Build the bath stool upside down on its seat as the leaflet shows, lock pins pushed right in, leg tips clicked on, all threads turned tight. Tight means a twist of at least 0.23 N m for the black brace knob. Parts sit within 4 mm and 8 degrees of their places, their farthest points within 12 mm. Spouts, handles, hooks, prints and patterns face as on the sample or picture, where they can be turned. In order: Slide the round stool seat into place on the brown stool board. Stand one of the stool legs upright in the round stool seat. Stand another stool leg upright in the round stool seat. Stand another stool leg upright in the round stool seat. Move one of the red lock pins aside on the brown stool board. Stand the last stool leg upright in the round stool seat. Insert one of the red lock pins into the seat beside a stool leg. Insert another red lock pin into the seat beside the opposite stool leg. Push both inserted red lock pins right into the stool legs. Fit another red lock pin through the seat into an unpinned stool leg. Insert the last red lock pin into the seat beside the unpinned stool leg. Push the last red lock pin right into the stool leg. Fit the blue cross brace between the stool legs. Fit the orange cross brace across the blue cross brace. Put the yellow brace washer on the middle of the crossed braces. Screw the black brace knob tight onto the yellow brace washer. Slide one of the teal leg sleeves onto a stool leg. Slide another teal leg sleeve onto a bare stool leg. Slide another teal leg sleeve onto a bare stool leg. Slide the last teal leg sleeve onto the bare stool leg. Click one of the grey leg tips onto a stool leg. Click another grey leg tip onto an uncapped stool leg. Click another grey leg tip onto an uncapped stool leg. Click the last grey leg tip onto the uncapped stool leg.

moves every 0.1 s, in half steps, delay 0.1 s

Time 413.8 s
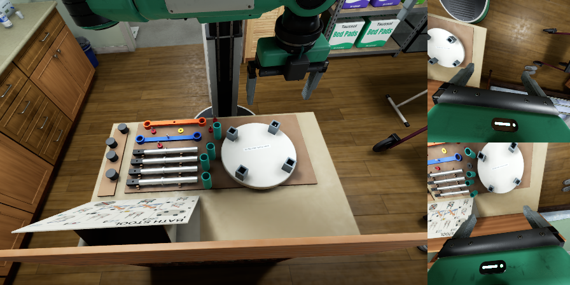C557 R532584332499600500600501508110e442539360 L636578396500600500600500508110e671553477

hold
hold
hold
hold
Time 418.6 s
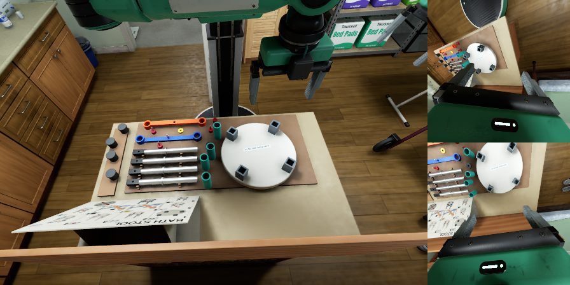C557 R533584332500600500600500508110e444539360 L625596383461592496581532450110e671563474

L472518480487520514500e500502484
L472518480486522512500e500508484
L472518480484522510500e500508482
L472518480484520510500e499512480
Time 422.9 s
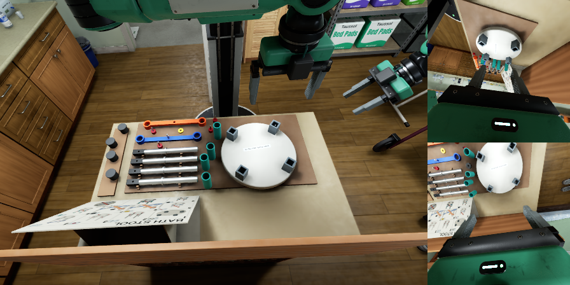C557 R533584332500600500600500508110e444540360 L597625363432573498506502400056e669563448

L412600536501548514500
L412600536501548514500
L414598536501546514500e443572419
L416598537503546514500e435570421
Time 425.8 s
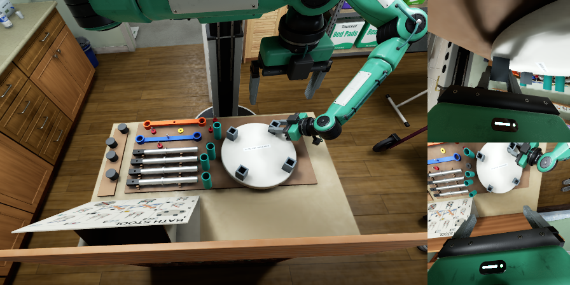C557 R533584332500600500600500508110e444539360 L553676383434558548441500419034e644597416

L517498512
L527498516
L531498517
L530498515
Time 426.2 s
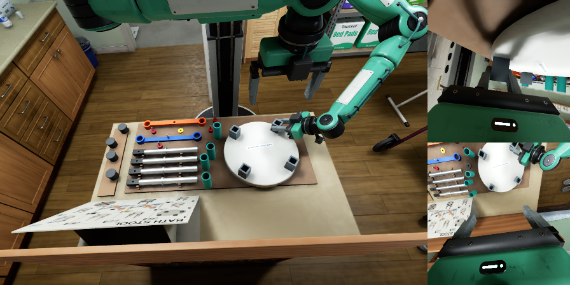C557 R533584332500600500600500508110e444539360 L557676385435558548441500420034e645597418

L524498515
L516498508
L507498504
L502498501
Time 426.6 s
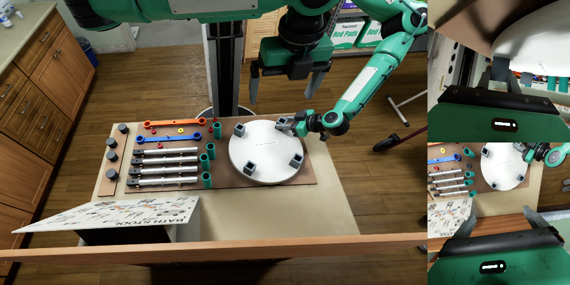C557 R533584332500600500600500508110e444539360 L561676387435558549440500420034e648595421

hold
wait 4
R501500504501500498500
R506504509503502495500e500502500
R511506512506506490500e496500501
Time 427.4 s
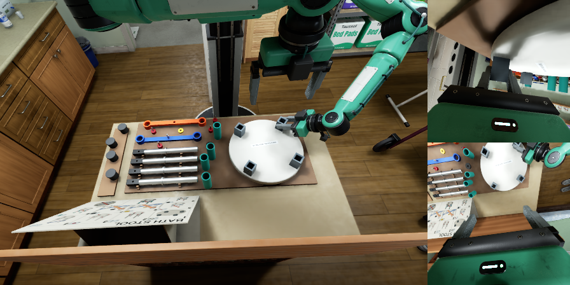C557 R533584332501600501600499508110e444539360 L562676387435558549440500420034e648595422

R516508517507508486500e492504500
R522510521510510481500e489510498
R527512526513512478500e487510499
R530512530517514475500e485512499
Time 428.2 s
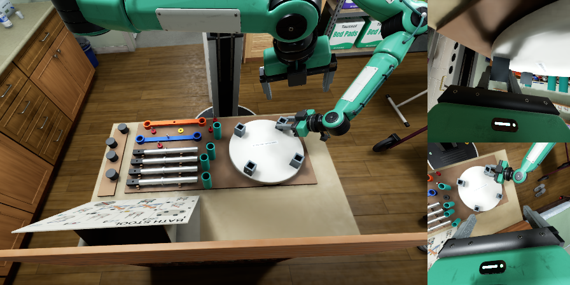C557 R546589342534592518594469484110e438541360 L562676387435558549440500420034e648595422

R545488534537536464500e472512503
R544484528542542463500e470516503
R540478521547546464500e470520503 Le496498493
R535472510551550465500e466520504
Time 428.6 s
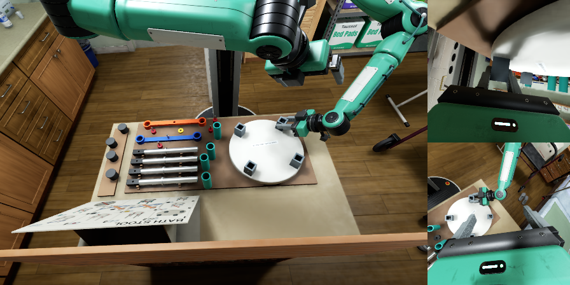C557 R556587348563573528574456449110e432543361 L562676387435558549440500420034e648596422

R530470497555554464500e468522504
R522470482559560465500e465520507
R510472465564564468500e467524506
R498482449567566471500e463524509 Le498500499
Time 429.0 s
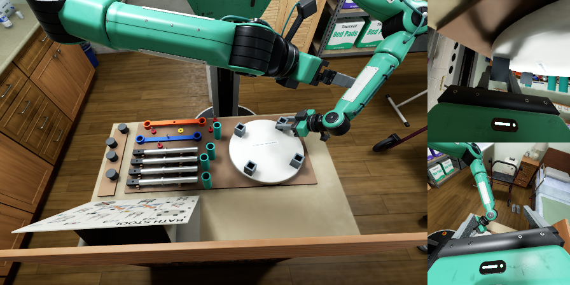C557 R562581346588543520534472410110e425546362 L562676387435558549440500420034e648595421

R484492434569570473500e463522509 Le500498498
R467510424570574475500e462524511 Le501500498
R448526416571576478500
R429546412571578480500
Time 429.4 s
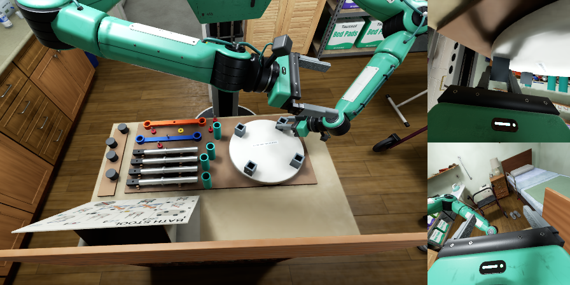C557 R558581331597523487482521404110e417550364 L562676387434558548441500420034e648594421

R412568417570582485500e462524513
R393586425569584489500e465520515 Le497502497
R376602440566584494500e465516515
R362614460563584497500e468512514
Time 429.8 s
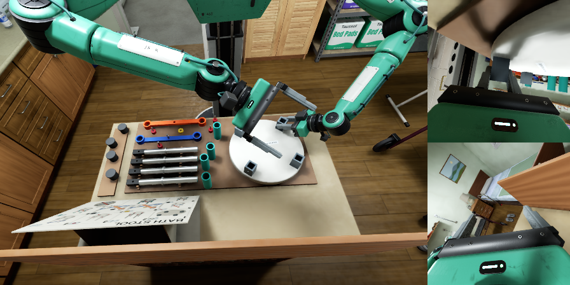C557 R538597314578531446441564451110e409553367 L562676387434558548441500420034e648594421

R352622483560584502500e469512516
R345620507555582507500e469512516 Le497504503
R338616529552580512500e473508515
R338612552549578515500e475510514
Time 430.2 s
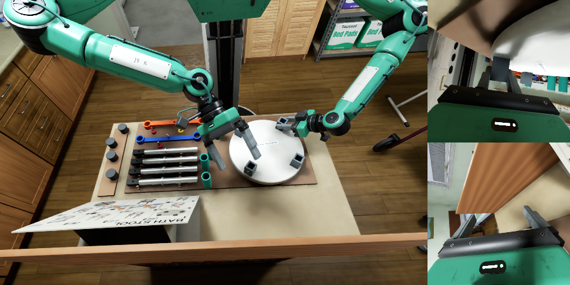C557 R506623312538559429432570522110e401556371 L562676387434558548441500420034e648594421

R344592569544574520500e475506514
R348582585539568525500e479510513
R356566595536562528500e481508513
R368550600534558529500e481508513
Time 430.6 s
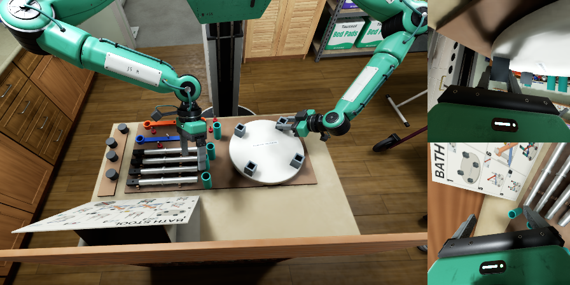C557 R473642327493582443449546573110e394558374 L562676387434558548441500419034e648595421

R381534601530552530500e481508513
R391522601526546531500e486512512
R405510593524540531500e486508510
R418500586522532530500e488506509
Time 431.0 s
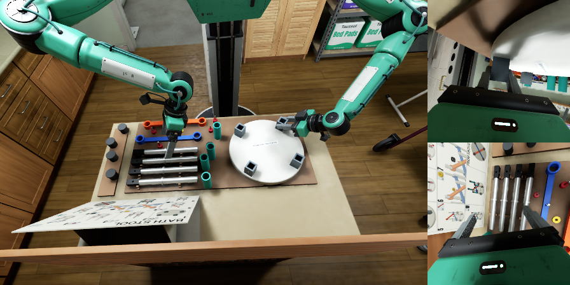C557 R449649348458586470473520594110e389560378 L562676387434558548441500419034e648595421

R432494576517526527500e491502506
R444490565514522523500
R455488552513518519500
R467488541510514516500
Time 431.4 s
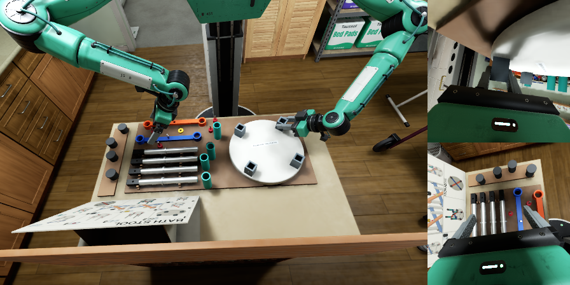C557 R435648364439579490489505599110e386561380 L562676387434558548441500419034e648595421

R477490530507510511500
R484494520504506507500
hold
hold
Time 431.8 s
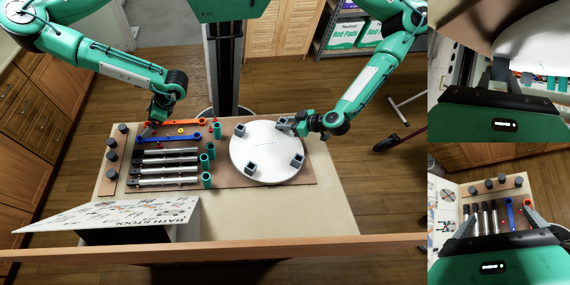C557 R430647369433574497496500600110e385561381 L562676387434558548441500419034e648595421

hold
R500498502500500500460 L499498502500500500522
R500498502500500500460
R498498500500500500460
R498500500500500500460
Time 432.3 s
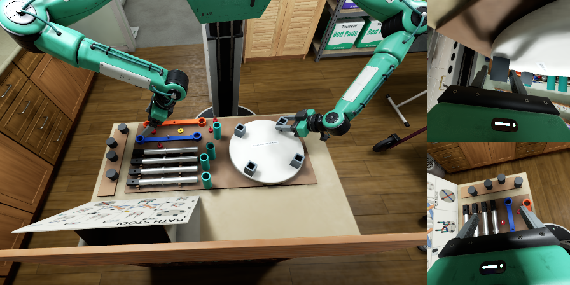C557 R430646369433574497496500600086e385561381 L562676387434558548441500419056e648595421

R500500502500500500467
hold
R500502498 L504496499
R499514488 L513490493
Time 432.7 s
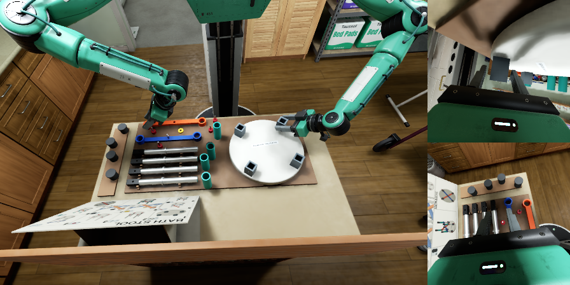C557 R430647369433574498496499600035e385562381 L562676387434558548441500419056e648595421

R502534473 L523478484
R504564450 L539462474500496498500
R504588433 L554446466499490496500
R503598429498498500500e550548475 L568426465499478494500
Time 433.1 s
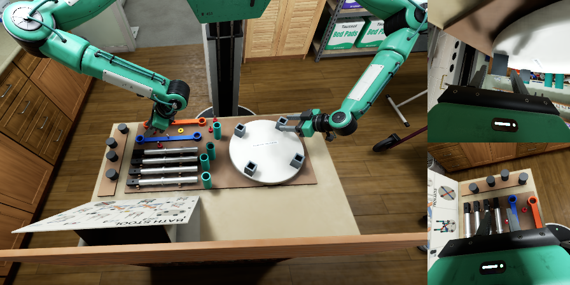C557 R431654363433574498496499600035e389565379 L566672384434558547442500419056e650592422

R502592442e550544477 L574412467498468490500
R503570468498498499500 L577402469497460488500
R502544489 L577398471497456486500e550426568
R500522500 L579398470497454486500e541428568
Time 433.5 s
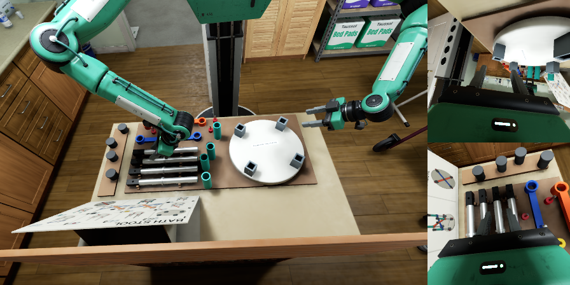C557 R431673351433574497495500600035e398574375 L582655376429563532461502408056e661580433

R498508500 L581398468497454486500e533436568
L581400468499456486500e527444568
L581400468497456486500e519452561
L577406469497458488500e514460556
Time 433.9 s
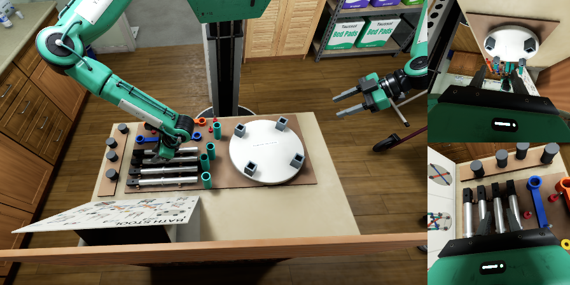C557 R431676351433574497495500600035e399576375 L599633370430571506493502400056e669565449

R499498502 L566418476498464490500e509470547
L545442483498474492500e505482530
L524464490499486496500e503490512
L511484495500494498500
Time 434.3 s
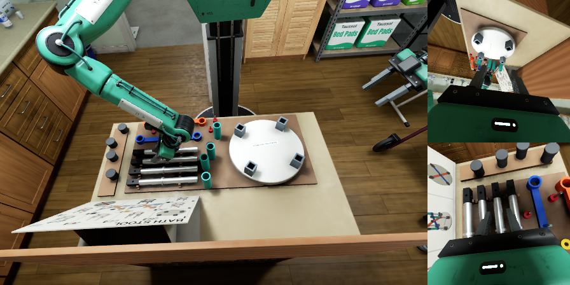C557 R431676351433574496495500600035e399576375 L613617364436576487520500402056e671558460

L504494499
hold
hold
hold
hold
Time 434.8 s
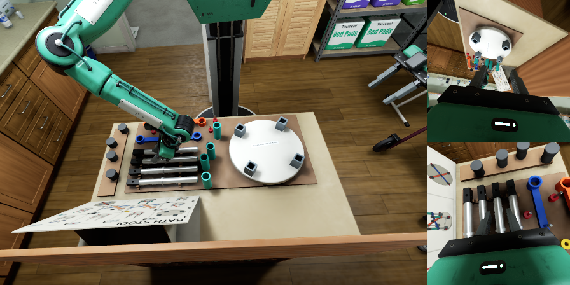C557 R431676351433574496495500600035e399576375 L615615363437577486522500403056e671557461

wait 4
R497498503
hold
hold
hold
R496508501
R493520498
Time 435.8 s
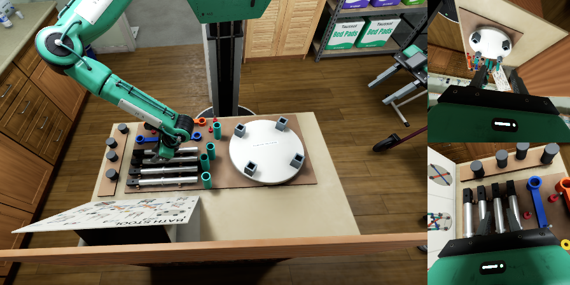C557 R431676351433574496495500600035e399576375 L615615363437577486522500402056e671557461

R493534498500502502500
R496540499
R499536502
R499528502
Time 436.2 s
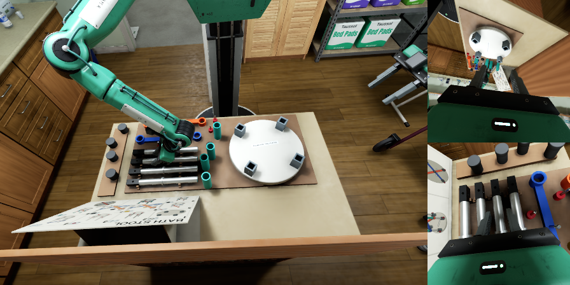C557 R430682350432574497496500600035e401580375 L615615363437577486522500402056e671557461

R499516502
hold
hold
hold
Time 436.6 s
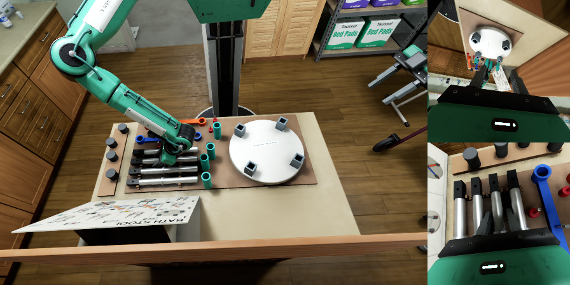C557 R430686350432574497496500600035e402583375 L615615363437577486522500402056e671557461

R499498502500500500465
hold
hold
hold
R498492500
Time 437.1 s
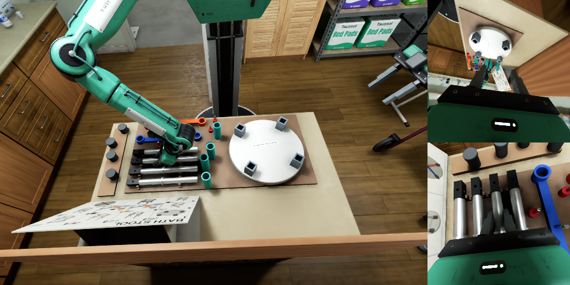C557 R430686350432574497496500600022e402583375 L615615363437577486522500402056e671557461

R498478500
R500452500500500498500
R504422501e479452497
R515396502499502496500e478438495
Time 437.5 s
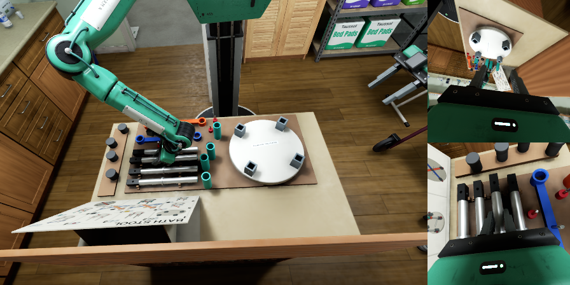C557 R431681350433574497496500600022e400580375 L615615363437577486522500402056e671557461

R529382501499502494500
R541376500498504490500
R551376500497504488500
R567388498494508483500e504448491
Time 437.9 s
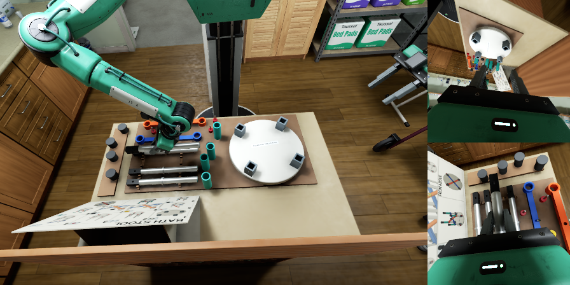C557 R436658350436577497497502600022e395567375 L615615363437577486522500402056e671557461

R590408497492510475500
R614436497489512466500
R631464497488514458500
R639488495487516454500e542518479
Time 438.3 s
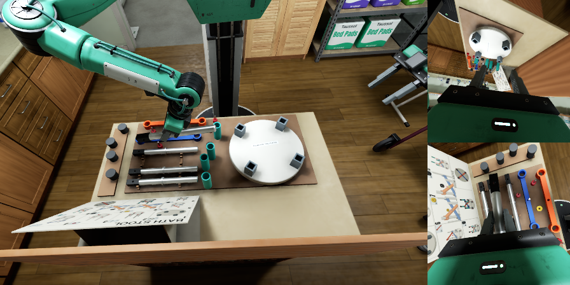C557 R455638349450587496504507600022e397559373 L615615363437577486522500402056e671557461

R645498493487516454500e546524478
R647502493486516452500e547530480
R647504493486516450500e548538484
R644502491486518450500e548540486
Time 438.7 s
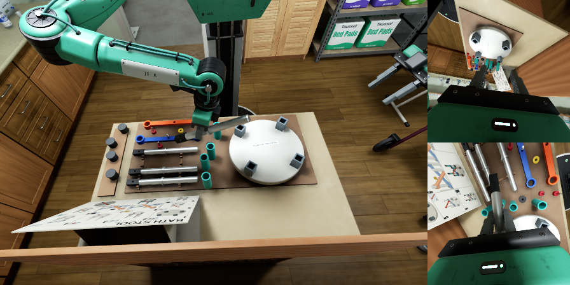C557 R486637347480598491519513597022e406563368 L615615363437577486522500402056e671557460

R644500491484518450500
R645500493484516452500
R646498491484516450500
R644498489484518450500e563556497
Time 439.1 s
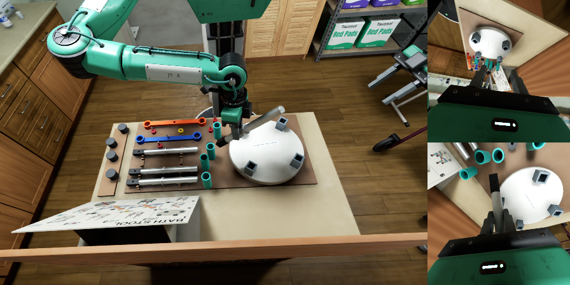C557 R516637346512597481536514592022e417572366 L615615363437577486522500402056e671557461

R644498489484518450500e568558500
R642494490484516452500e571562505
R640494490484516452500e575572512
R626498492487514456500e572570517
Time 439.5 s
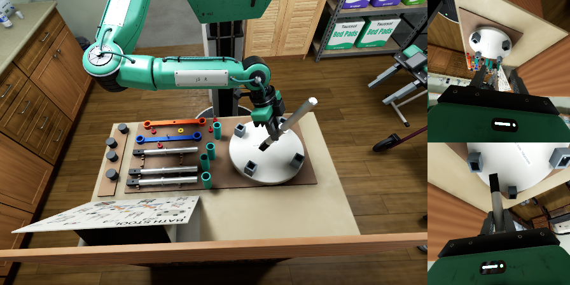C557 R547637343541585468551508586022e431584366 L615615363437577486522500402056e671557461

R599510494489512464500e561566522
R565518496492508475500e543554523
R531528501495504487500e523538519
R508526500
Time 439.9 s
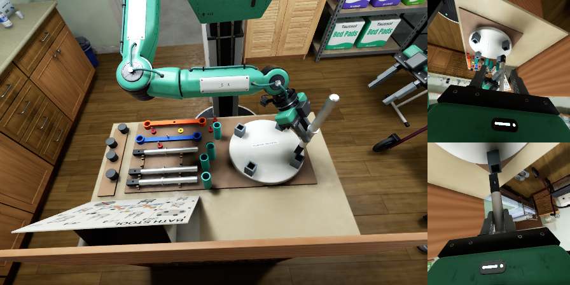C557 R569638341557570458559500581022e443596369 L615615363437577486522500402056e671557460

R499516502
hold
hold
hold
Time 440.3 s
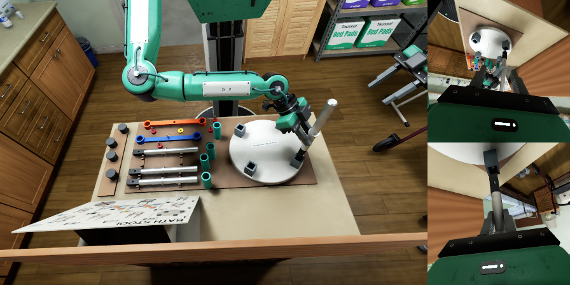C557 R570642341559568457560500580022e444599371 L615615363437577486522500402056e671557460

hold
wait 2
R500508502
R500516502498500500500
R500522502
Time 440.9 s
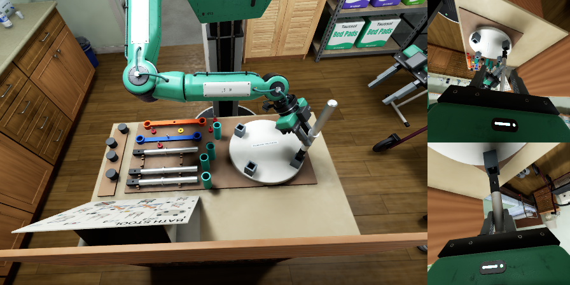C557 R571643341558569457560500580022e445600371 L615615363437577486522500402056e671557460

R500524500498500500500
R498524500
R497526503
R497530503
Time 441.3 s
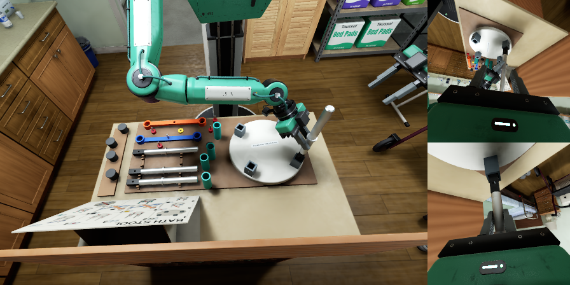C557 R571649341558568456559501580022e446603373 L615615363437577486522500402056e671557460

R499538502
R498544500e508514508
R498546500
R498544500
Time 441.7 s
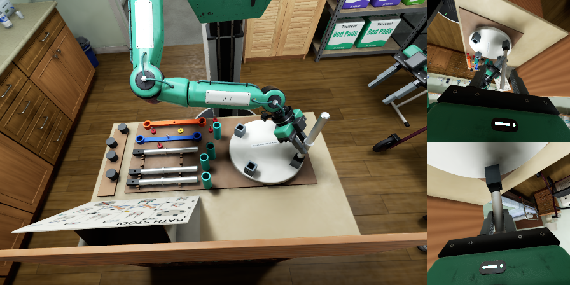C557 R571656341558568456559501580022e446606375 L615615363437577486522500402056e671557460

R499540502
R496532501
R498536500
R498532500
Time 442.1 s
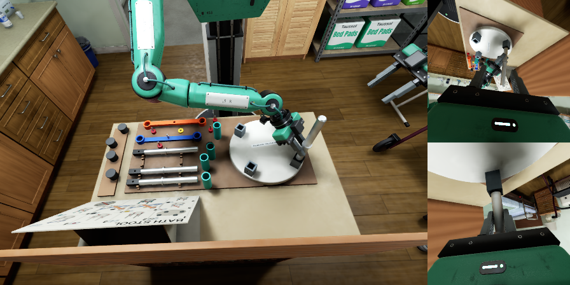C557 R571659342559567455559501581022e447608376 L614614364437577485522499402056e671557460

R498526500
R498514500
R498504500
R498502500
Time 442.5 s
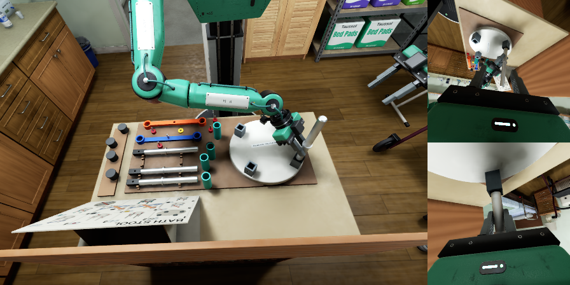C557 R571659341559567456559501581022e446608376 L615615363437577486522500402056e671557460

hold
hold
hold
R497502503500500500513
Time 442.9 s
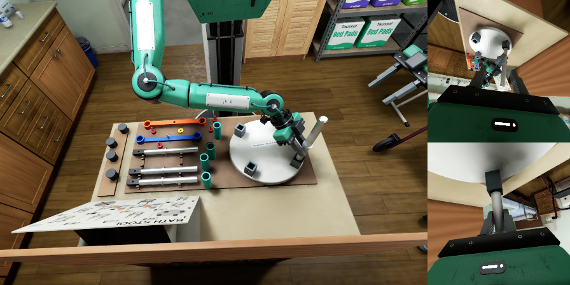C557 R571659341559568456559501581022e446608376 L615615363437577486522500403056e671557460

hold
hold
hold
R497494503
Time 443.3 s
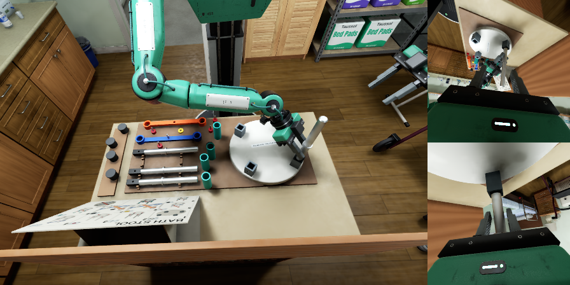C557 R571660341559568456559501581035e446608376 L615615363437577486522500402056e671557460

R489486507
R479478513500500502500e483486490
R453470518501498506500e463474484
R426468518503496514500e445458478
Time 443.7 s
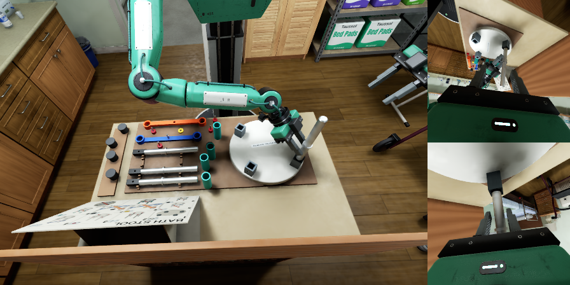C557 R568657343558569456559501581035e444607376 L615615363437577486522500402056e671557460

R397480507509490527500
R373496494513486538500
R360504485515484544500
R356506484513484546500e438420480
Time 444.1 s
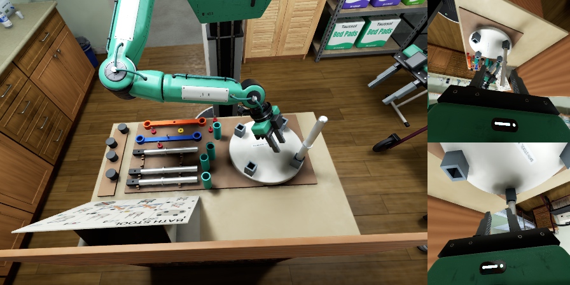C557 R545654343545582465552508585035e430595371 L615615363437577486522500402056e671557460

R354504484514482548500e443420485
R352502483516482548500e449430492
R352502483516484548500e454440497
R350502483516484548500e461446499
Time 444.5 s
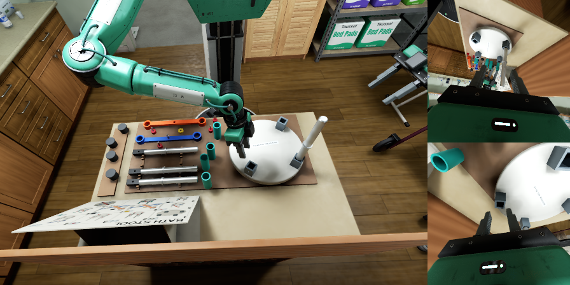C557 R515655339518596478537514592035e417580368 L615615363437577486522500402056e671557460

R350502483516484548500e464454503
R349504481514484548500e467462506
R349510481514484548500e478466503
R351516481516484548500
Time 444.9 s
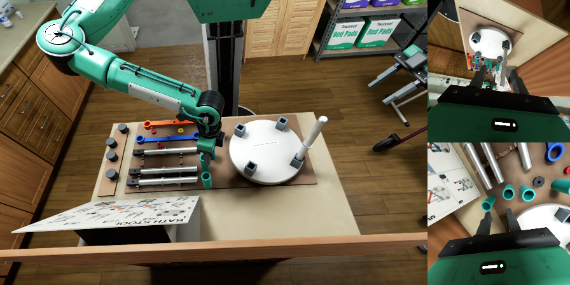C557 R484656335487598488522514597035e408570369 L615615363437577486522500402056e671557461

R353526480516482548500
R357534481514482548500
R359542481514484548500e506508499
R366546481513484546500e515512494
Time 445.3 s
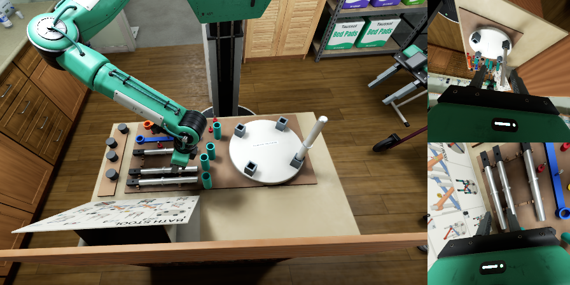C557 R454661331456590495506508599035e404567370 L615615363437577486522500402056e671557461

R385550485512486540500e517518496
R408550487510488533500
R445544495505494519500
R477536497500498508500
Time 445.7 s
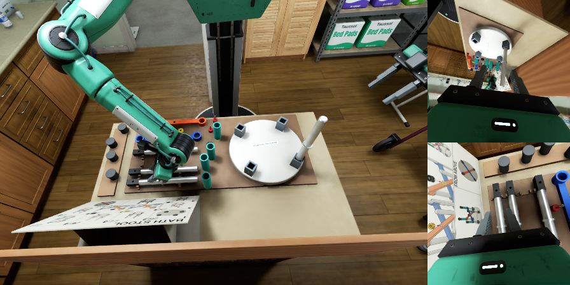C557 R432672328434575497496500600035e407570369 L615615363437577486522500402056e671557461

R496522501
hold
R499500502500500500500
hold
hold
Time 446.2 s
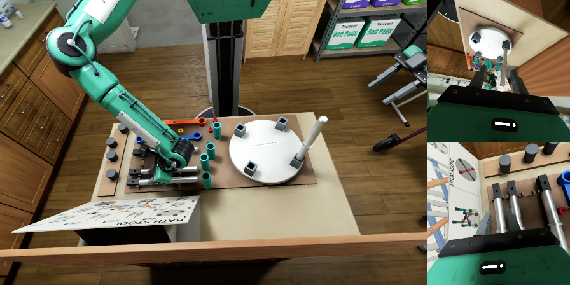C557 R431676328433574497495500600035e409574369 L615615363437577486522500402056e671557461

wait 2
R498510500
R498522500
R497534503
R498540500
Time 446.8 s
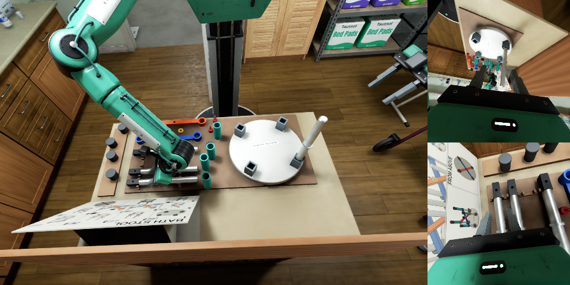C557 R431678328433574497495500600035e410576369 L615615363437577486522500402056e671557461

R499538502
R498526500
R497514503500502500500
hold
